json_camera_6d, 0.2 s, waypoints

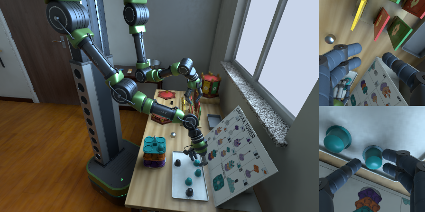R 199 287 854, 8 81 58, -52 -46 72, 30, tips 0 -24 146, 12 23 147, -12 23 147. L 216 -32 1049, 0 91 42, 96 -12 25, 30, tips 0 24 146, 12 -23 146, -12 -23 147. Base. Camera 722, 3 -85 -53
{"right": {"position": [0.199, 0.287, 0.854], "rotation": [-0.853, 0.353, -0.385, -0.517, -0.461, 0.721], "gripper": 0.030, "thumb": [0.000, -0.024, 0.146], "index": [0.012, 0.023, 0.147], "middle": [-0.012, 0.023, 0.147]}, "left": {"position": [0.216, -0.032, 1.049], "rotation": [-0.273, -0.402, 0.874, 0.962, -0.116, 0.247], "gripper": 0.030, "thumb": [0.000, 0.024, 0.146], "index": [0.012, -0.023, 0.146], "middle": [-0.012, -0.023, 0.147]}, "base": [0.000, 0.000, 0.000]}

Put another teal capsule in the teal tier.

{"right": {"position": [0.198, 0.290, 0.855], "rotation": [-0.853, 0.354, -0.384, -0.517, -0.461, 0.722], "gripper": 0.030, "thumb": [0.000, -0.024, 0.146], "index": [0.012, 0.023, 0.147], "middle": [-0.012, 0.024, 0.147]}, "left": {"position": [0.216, -0.033, 1.049], "rotation": [-0.272, -0.403, 0.874, 0.962, -0.116, 0.246], "gripper": 0.030, "thumb": [0.000, 0.024, 0.146], "index": [0.012, -0.023, 0.146], "middle": [-0.012, -0.023, 0.147]}, "base": [0.000, 0.000, 0.000]}
